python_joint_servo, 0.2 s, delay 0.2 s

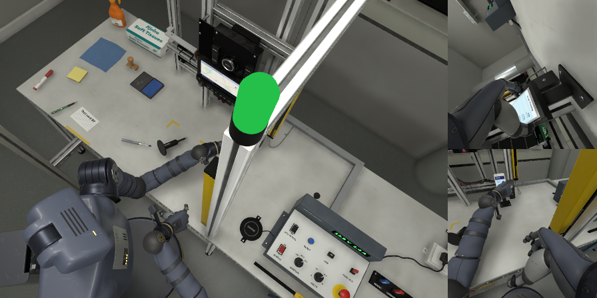R joints 62 10 -90 134 -153 89 -59, 281 137 152, -20 53 -82, 98 16 -14, 59, tips 15 -4 125, 15 97 126, 6 44 74, -10 40 66, -22 39 60. L joints 6 6 19 100 -162 22 85, 614 445 117, 63 76 -13, -77 63 -8, 63, tips 15 -7 124, 24 -83 126, 6 -86 125, -10 -43 56, -22 -41 51. Torso joints 697. Camera 345 -106 1317, 13 38 -92, 99 -15 8
right.servo_j([1.082, 0.169, -1.572, 2.347, -2.673, 1.559, -1.036])
right.gripper.move(0.059)
right.move_thumb(0.015, -0.004, 0.125)
right.move_index(0.015, 0.097, 0.126)
right.move_middle(0.006, 0.044, 0.074)
right.move_ring(-0.010, 0.040, 0.066)
right.move_little(-0.022, 0.039, 0.060)
left.servo_j([0.112, 0.107, 0.336, 1.740, -2.827, 0.382, 1.477])
left.gripper.move(0.063)
left.move_thumb(0.015, -0.007, 0.124)
left.move_index(0.024, -0.083, 0.126)
left.move_middle(0.006, -0.086, 0.125)
left.move_ring(-0.010, -0.043, 0.056)
left.move_little(-0.022, -0.041, 0.051)
torso.move(0.697)

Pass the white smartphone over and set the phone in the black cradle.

right.servo_j([1.083, 0.169, -1.572, 2.348, -2.673, 1.560, -1.035])
right.move_thumb(0.015, -0.003, 0.125)
right.move_middle(0.006, 0.044, 0.075)
right.move_little(-0.021, 0.039, 0.060)
left.servo_j([0.111, 0.110, 0.335, 1.740, -2.824, 0.384, 1.479])
left.gripper.move(0.078)
left.move_thumb(0.014, 0.002, 0.124)
left.move_index(0.024, -0.094, 0.126)
left.move_middle(0.005, -0.096, 0.125)
left.move_ring(-0.010, -0.042, 0.058)
left.move_little(-0.022, -0.040, 0.052)
